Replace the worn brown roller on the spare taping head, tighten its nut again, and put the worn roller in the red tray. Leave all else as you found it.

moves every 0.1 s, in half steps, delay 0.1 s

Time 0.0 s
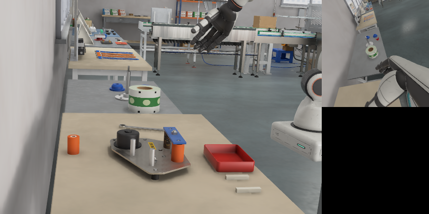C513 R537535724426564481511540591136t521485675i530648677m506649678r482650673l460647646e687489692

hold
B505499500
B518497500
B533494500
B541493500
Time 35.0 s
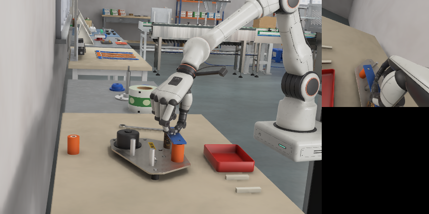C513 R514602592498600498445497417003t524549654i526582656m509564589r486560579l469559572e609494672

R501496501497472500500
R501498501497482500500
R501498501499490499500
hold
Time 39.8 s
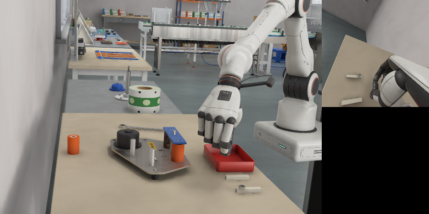C513 R549603550499600496465496406000t524557654i527574657m509562597r486558587l470557578e616495659

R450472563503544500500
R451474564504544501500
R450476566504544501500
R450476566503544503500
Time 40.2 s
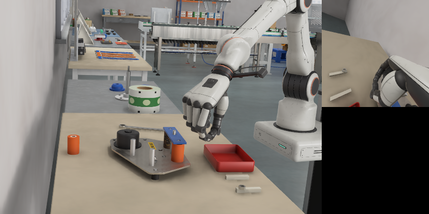C513 R537597565499600497433497426000t524557654i527574657m509562597r486558587l470557578e619492666

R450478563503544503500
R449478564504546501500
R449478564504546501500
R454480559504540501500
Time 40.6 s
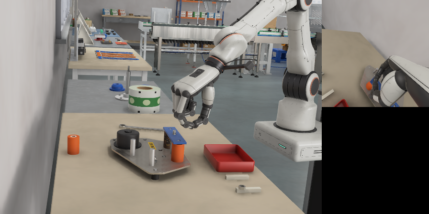C513 R526592579498600497412497453000t524557654i527574657m509562597r486558587l470557578e621490670

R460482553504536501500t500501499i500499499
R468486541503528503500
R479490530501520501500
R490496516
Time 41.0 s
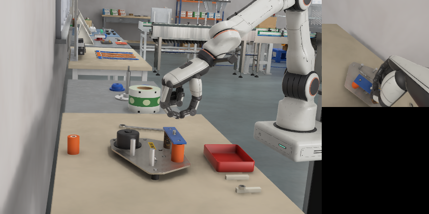C513 R517589589498600498403498476000t524557654i527575657m509562597r486558587l470557578e620490670

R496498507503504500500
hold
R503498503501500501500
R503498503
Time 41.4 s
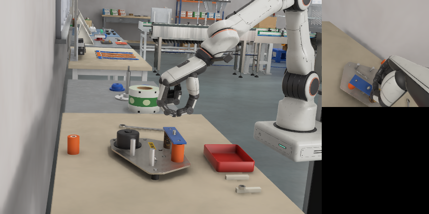C513 R515588592498600499402498483000t524557654i527575656m509562597r486558587l470557578e620491670

hold
Rt500499502i500501502m500500502
Rt500487513i498522517m499499520
Rt497462523i498546524m498517556r500500502l501499501
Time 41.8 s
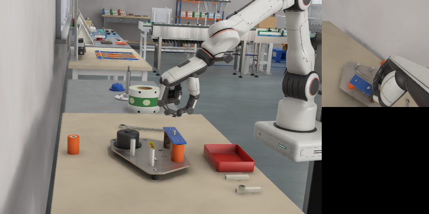C513 R515588592497600500402497482000t524556654i527575657m509562597r486558587l470557578e620490670

Rt495443520i502561517m498559574r500498504l500500502
Rt497450509i504547503m499576556r500498505l500499502
Rt500466499i508527496m502567523r500499504l500500502
Rt501483497i506511497r500500503l500500502
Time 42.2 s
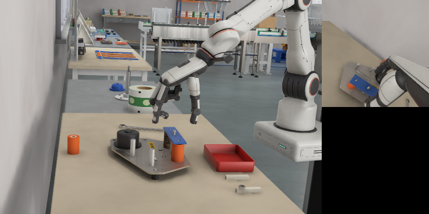C513 R515588592497600500402497482102t520501679i528638680m507612675r486556590l469557580e620490670

Rm502516500r500501502l500500502
Rl500500502
Rm500503500l501500502
Rt500506501i500491501m500494499l501499502
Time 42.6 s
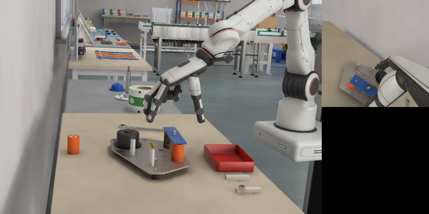C513 R515588592497600500402497482136t521485675i533648677m509649679r486557593l469556583e620490670

R500502503t500511501i500486501m500488499
R500506503t500516501i500486501m500489500
R501506504t500513500i500488500m500488500
R503504503t500512500i500488500m500488500
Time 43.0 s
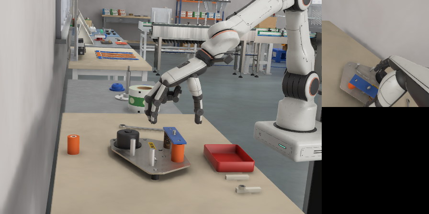C513 R515589592497600500402497482119t521496677i533635678m509638678r486557594l470555585e619491670

R501504501t500513500i500489500m500488500
R500506503t500513500i500488500m500488500
R500504503t500512500i500488500m500488500
R501502504t500510500i500488500m500488500
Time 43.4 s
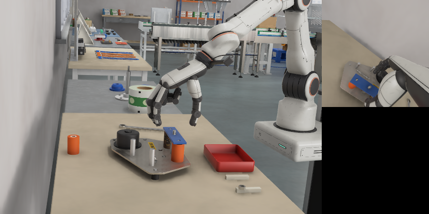C513 R515590592497600500402497482088t521513677i533620678m509624678r486557594l470555585e619491670

R503502503t500509500i500488500m500488500
R503506503t500509500i500495500m500488500
R501516501t500502500i500496500m500495500
R500526503t500502500i500495500m500495500
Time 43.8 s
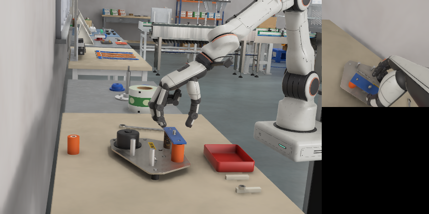C513 R515592592497600500402497482061t521525677i533606678m509608678r486557594l470555585e619491669

R500530503t500503500m500495500
R500528503i500494500
R503526503t500504500i500494500m500495500
R503518503t500504500i500494500m500495500
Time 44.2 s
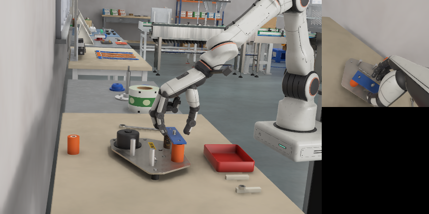C513 R515597592498600500402498482053t521528677i533601678m509602678r486557594l470555585e617492668

Rt500504500i500494500m500495500
Rt500505500i500499500m500495500
Rt500505500m500495500
Rt500505500m500499500
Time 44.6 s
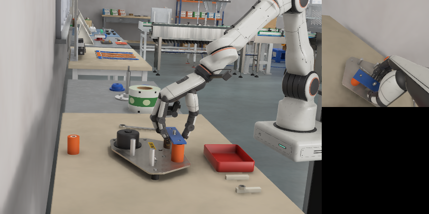C513 R515601592497600500402497482042t521533677i534595679m509596678r486557594l470555585e616492667

Rt500505500
Rt500501500i500498500m500498500
Rt500506499i500495499m500495499r500500499l500500499
Rt501513497i499492498m500491497r500500496l501500496
Rt501519495i499490497m500489496
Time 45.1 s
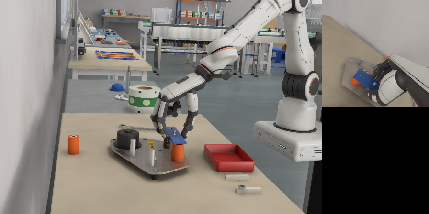C513 R515601592497600500402497482037t521537677i534595678m509595679r486557593l470555584e616492667

Rr500500496l501501496
Ri499490497m499489496r500500496l501501496
Rr500500496
Rr499501496l500501497
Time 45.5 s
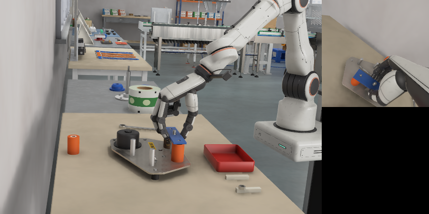C513 R515601592497600500402497482035t521538676i534594678m509594678r487557587l470556578e616492667

Ri499490498r499501496l500501497
R503490503
R503482503t502518495r500501496l500501497
R501470501
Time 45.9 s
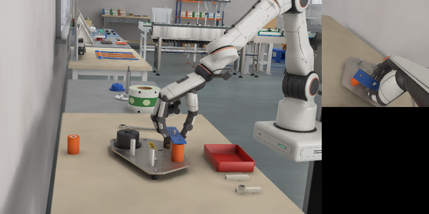C513 R515600592497600500402497482035t521538676i534594678m509594678r486557583l470558575e617492667

R501462501
R506456500r499502499l500501499
R511454494
R532464478
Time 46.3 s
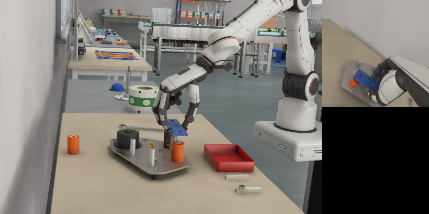C513 R516592591497600500402497483035t522538676i534594678m509594678r486559580l469559573e619491669

R556482460r500502499
R574498444
R583508438
R585518438
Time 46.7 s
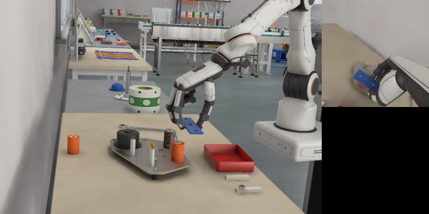C513 R526590583497600499402497482035t522538676i534594678m509594678r486561580l469559573e623490668

R585522438
R583524438
R583526438
R581530439
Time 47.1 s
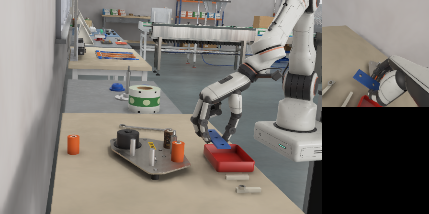C513 R546595567497600500402497483035t522538676i534594678m509593678r486561580l469559573e626491663

R578534442
R570536448
R560536455
R542532471
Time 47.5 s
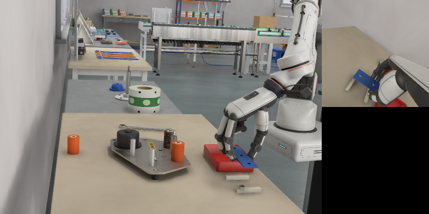C513 R563604554497600500402497483035t522538676i534594678m509593678r486561580l469559573e628495654

R524524484
R510512496
R503502500
hold
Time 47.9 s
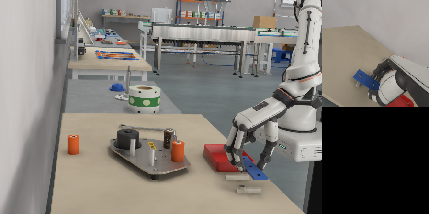C513 R567609550497600500402497482035t522538676i534594678m509593678r486561580l469559573e629497649

hold
R499506504497498500500
R499516504
R499522504499498499500
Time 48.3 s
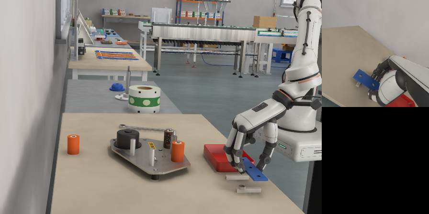C513 R567610550497600499402497482035t522538676i534594678m509593678r486561580l469559573e629497649

R500520503
R500518503
R500516503499500501500
R500516503
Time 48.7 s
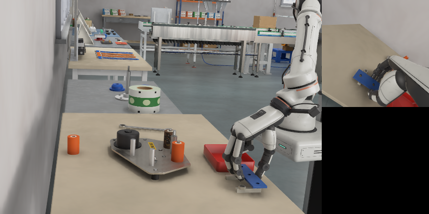C513 R567616551498600498402498481035t522538676i534594678m509593678r486561580l469559573e628498647

R501516501t500514497i499493498m500493498
R501508501t500505499i500498499m500497499
R500502503t500499500i500501500m500501500
Rt500499500i500501500
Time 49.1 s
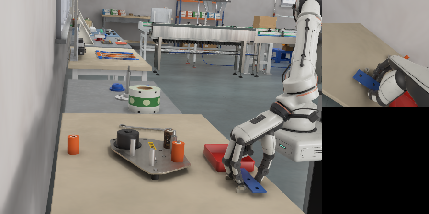C513 R567618550497600498402497481036t522537676i534594678m509594678r486561580l469559573e627499646

Rt500498500i500502500m500502500
Rt500498500i500503500m500502500
R501498501t500495500i500507500m500507500r500499502l500499502
Rt500490500i500511500m500511500r500498506l500500504
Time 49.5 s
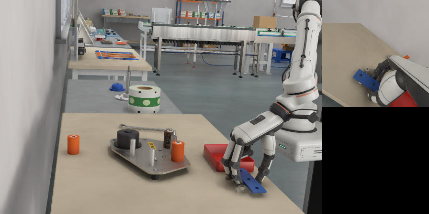C513 R567619551497600498402497481041t522534676i534597678m509596678r486561580l469559573e627499646

Ri500508500r500498505l501497507
R500496503t500496500r500498509l501498504
R500482503l502496505
R499466504t500499500i500501500m500501500r500499507l501498504
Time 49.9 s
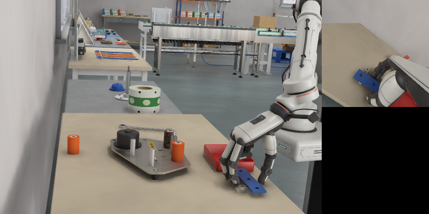C513 R567619550497600498402497481060t521526676i534606678m509607678r486558586l469557579e627499646

R488454519497502509500t500496500i500505500m500504500r500500503
R472448537496502518500r500500502l500500502
R454450559495504528500r500500501l500501502
R439458574495506534500
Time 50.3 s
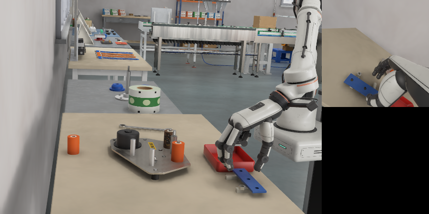C513 R564610554491600496402490482066t521523677i534610678m509610678r486557593l470555583e629495652

R432466582496506535500
R431468583496506533500
R429472584498506525500
R426474585499506521500
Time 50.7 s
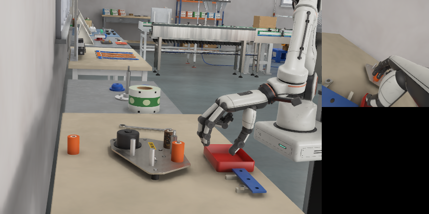C513 R546600573465593493408464487068t521522676i534611678m509611678r486557594l469555584e631491662

R423476585500506517500
R422476583500506511500
R422480583500508506500
R423482582500508500500
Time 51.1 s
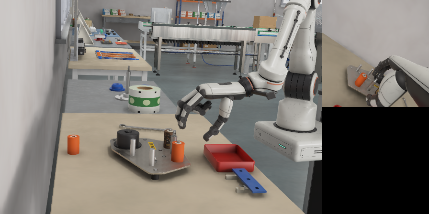C513 R529595591456589494411455490068t521522676i534611678m509611678r486557594l469555584e630488670

R433488572501506496500
R443492562501504496500
R460502544501504496500
R475508529
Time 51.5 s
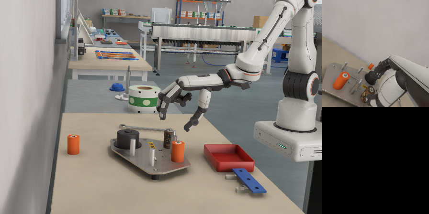C513 R515593605459591496409459493068t521522676i534611678m509611678r486557594l469555584e628487676

R489506514
R497502506
hold
hold
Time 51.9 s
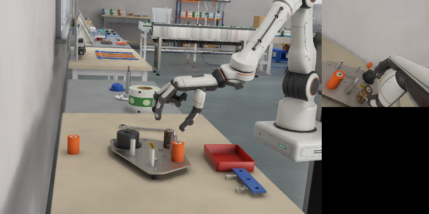C513 R513595608459591497409459494068t521522676i534611678m509611678r486557594l469555584e627488676

R501514501501500499500t500503500i500498500m500497500
R501530499t500506500i500495500m500494500
R501540499
R501542501t500504500i500495500m500494500
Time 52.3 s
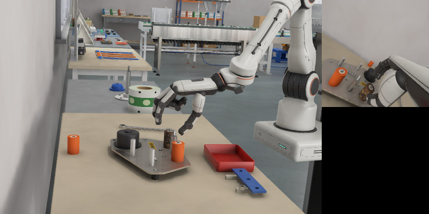C513 R513598607460592497409460494063t521525677i534609678m509608678r486557594l469555584e625488674

R503538503t500504500i500495500m500494500
R501528501i500495500m500494500
R501512501t500503500i500495500m500494500
Rt500504500i500495500m500494500
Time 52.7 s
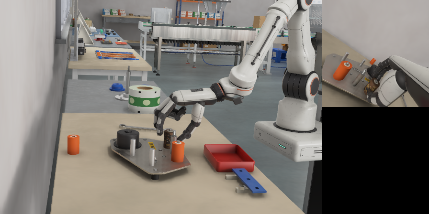C513 R513607607460592497409460494049t522530677i534602678m509599678r486557594l469555584e621490670

Rt500504500i500495500m500494500
Rt500504500i500495500m500494500
Rt500504500i500495500m500494500
Rt500504500i500495500m500494500
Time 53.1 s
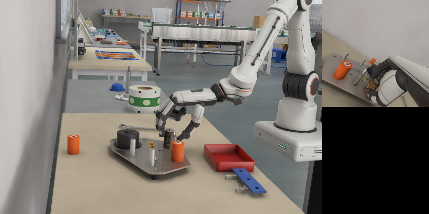C513 R513607607460592497409460494039t522534677i534596678m509593678r486557594l469555584e621490670

Rt499500500i500495500m500499499
Ri500495500
Ri500494500
Rt500505499i499499499m500496499
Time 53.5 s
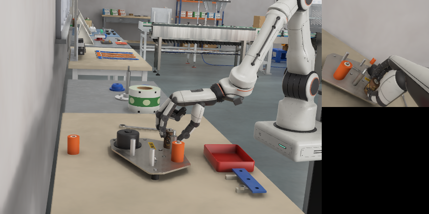C513 R513607607460592497409460494035t521534677i534590678m509591678r486557594l469555584e621490670

Rt501510498i499498498m500494498r500500497l501500498
Rt501512498i499497498m500494498r500500496l501501496
Rr500500496
R501486501r500500496l501501496
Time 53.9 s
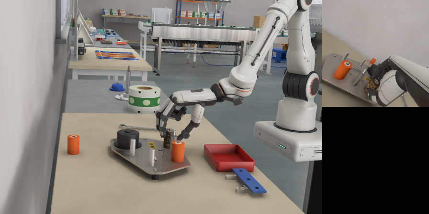C513 R513607607460592497409460494033t522536676i534590678m509590678r486557591l470556581e621490670

R501472501m500494498r500500496l501501497
R500452503i499495499r500501496l501501497
R500436503t501511498r500501496l500501497
R501432501t501512497m500493498r500501496l500501497
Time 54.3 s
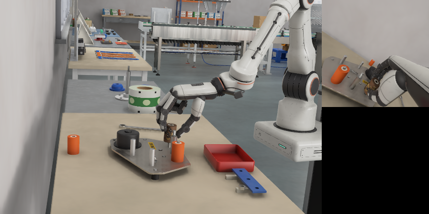C513 R513602607460592497409460494032t522536677i534590678m509590678r486557586l470557578e624489672

R501438501t501514497r499501496l500501497
R501448501r499501496l500501497
R510456501r499501497
R534476499501494499500i499495499m499493498r500502498l500501498
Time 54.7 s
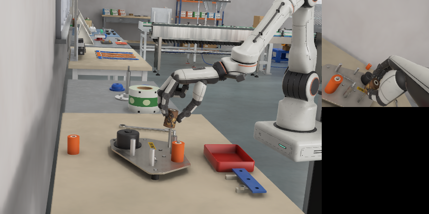C513 R513587607460592497409460494030t522538676i534589677m509589678r486559581l469559573e629487678

R558492498500490497500
R576506499500488497500
R589514497501486496500
R590520496501486493500
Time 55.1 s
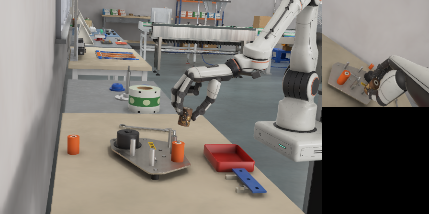C513 R527587606461592495409461487029t522538676i533588678m508589678r486560580l469560572e636485685

R589526494501486493500
R586530497501484493500
R583532497501484493500
R572534498501488493500
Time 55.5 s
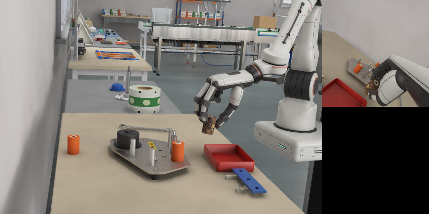C513 R546592604465593492410464476029t522538676i533588678m508589678r486560580l469560572e643485693

R558534498500490494500t499512497i500496499r499501499
R537530499
R520524500501496496500
R507514501
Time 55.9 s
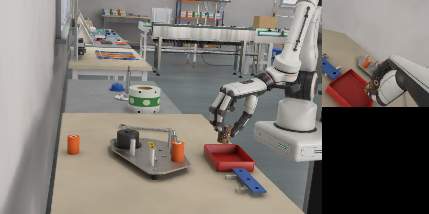C513 R557598604467594490411466471029t522538676i534588678m508589678r485561579l469560572e644485696

R503504503
R500500503499500499500
hold
hold
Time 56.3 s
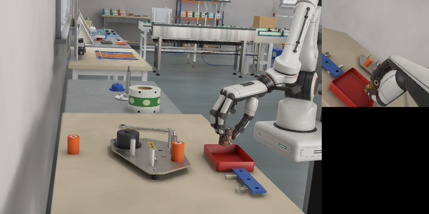C513 R558601604469594490410467470029t522538676i534588678m508589678r485561579l469560572e644485695

hold
hold
R500498500
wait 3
R496516499499500496500
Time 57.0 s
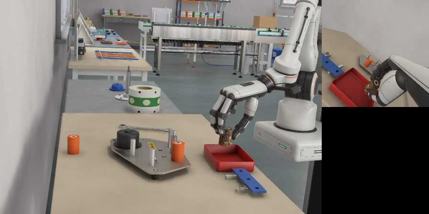C513 R558601603469595490410467470029t522538676i534588678m508589678r485561579l469560572e644485695

R491532497500500492500
R490540499498500490500
R493536499500500492500
R497528500500500494500
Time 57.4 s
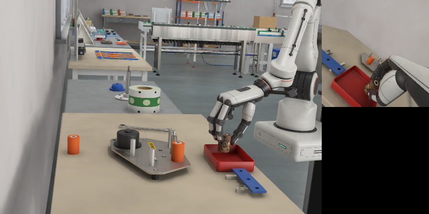C513 R557607603474596489409472470029t522538676i534588678m508589678r485561579l469560572e641485690

R500520500t500509498i499497499m500494498
R500512503t500503500i500499500m500498500
R500504503t500499500i500501500m500501500
R500502503t500499500i500501500m500501500
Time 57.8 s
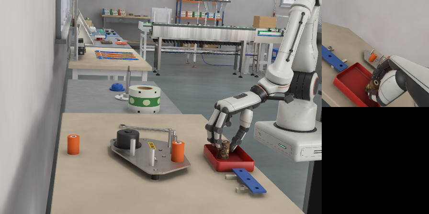C513 R556612602477597489408474470029t522538676i534588678m508589678r485561579l469560572e639485686

Rt500498500i500502500m500502500
Rt500498500i500502500m500502500
Rt500494500i500508500m500507500r500499502l500499502
Rt500489500i500513500m500513499
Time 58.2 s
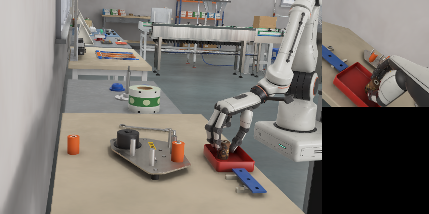C513 R556612602476597489408474470034t522535677i534590678m509592679r485561579l469560572e639485685

Rt500486500i500517500m500517499r500497509l501497507
R501496501t500492500r500498506l502496506
R501482501t500498500m500506500l501498507
R500464503r500500503l501499506
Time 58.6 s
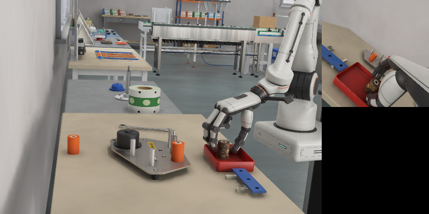C513 R556612602476597489408474470062t522523677i534606678m509607678r486558585l469557577e639485686

R500444503l500501504
R499432501t500499500i500502500m500501500r500500503l501500503
R480430500499502501500r500500503
R458434498499504504500r500500503
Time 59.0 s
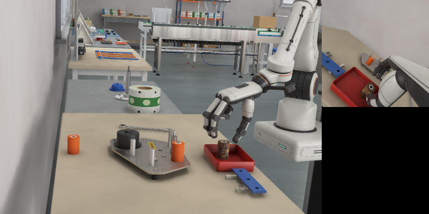C513 R557601602476597489408474470065t522523677i534610678m509610678r486558590l469556584e644485694

R425448497499508507500r500500503
R400462497497510511500
R385476497499510513500
R383484495497512514500
